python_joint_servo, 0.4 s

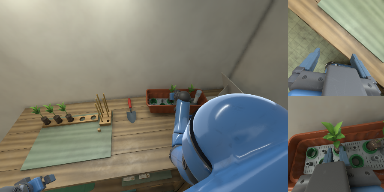R joints 51 18 96 14 -66 -16, 506 -661 139, 63 -43 -65, -57 -82 -2, 22. L joints 1 0 133 1 -108 -1, 469 221 148, 42 0 -91, 0 -100 0, 94. Torso joints 661. Base. Camera 95 -52 792, 57 -45 -68, -62 -78 0
right.servo_j([0.889, 0.308, 1.675, 0.248, -1.147, -0.278])
right.gripper.move(0.022)
left.servo_j([0.020, -0.004, 2.320, 0.010, -1.877, -0.016])
left.gripper.move(0.094)
torso.move(0.661)
base.move(0.000, 0.000, 0.000)

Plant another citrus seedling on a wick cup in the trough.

right.servo_j([0.777, 0.226, 1.906, 0.228, -1.288, -0.233])
right.gripper.move(0.025)
left.servo_j([0.019, -0.004, 2.319, 0.010, -1.877, -0.016])
